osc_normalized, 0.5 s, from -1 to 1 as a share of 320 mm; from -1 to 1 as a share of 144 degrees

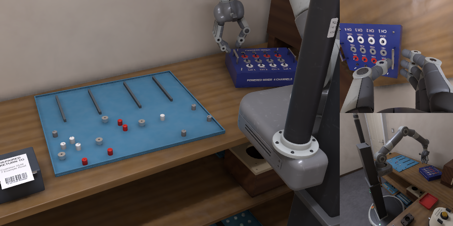R 696 -98 944, -6 -18 -98, 27 94 -19, 21, tips 0 -23 176, 30 22 178, 0 21 178, -30 22 178. Base. Camera -567 600 1549, 79 -28 -55, -33 -94 0

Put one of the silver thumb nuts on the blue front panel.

[-0.052, 0.118, -0.003, 0.006, -0.002, -0.015, 0.72, 0.000, 0.000, 0.000, 0.000, 0.000, 0.000, 0.000, 0.000, 0.000, 0.000, 0.000, 0.000, 0.000, 0.000, 0.000]
